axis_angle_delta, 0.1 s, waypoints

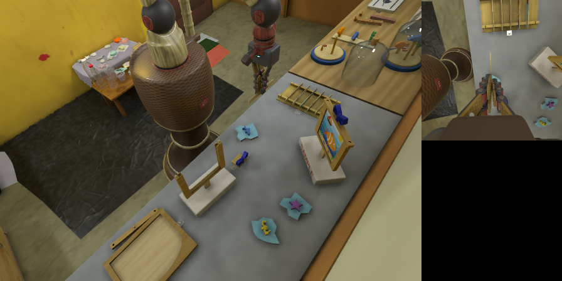R 496 53 999, 0 1 -100, 100 -6 0, 1. Base. Camera 853 -519 1577, -48 38 -79, 74 66 -13

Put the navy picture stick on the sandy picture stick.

position: 0.4 -9.4 3.7; rotation: -0.23 0.03 0.97 2.2; gripper: 0.0
base: 0.1 0.1 0.0
